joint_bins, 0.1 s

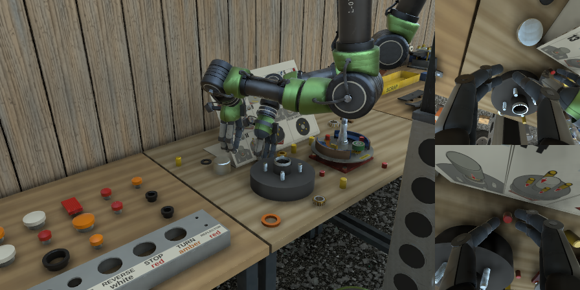R joints -37 12 63 41 -67 94, 403 110 20, 0 0 -100, 33 -95 0, 25, tips 0 -22 145, 12 20 147, -12 20 146. L joints 21 -14 109 40 -93 94, 380 262 123, -1 1 -100, 38 -92 -1, 15, tips 0 17 146, 12 -16 146, -12 -16 146. Torso joints 837. Base. Camera -429 914 618, 73 -54 -43, -61 -79 -5

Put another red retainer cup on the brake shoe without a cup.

128 128 128 128 128 128 33 128 128 128 128 128 128 128 128 128 128 128 128 128 128 128 31 128 128 128 128 128 128 128 128 128 128 128 128 128
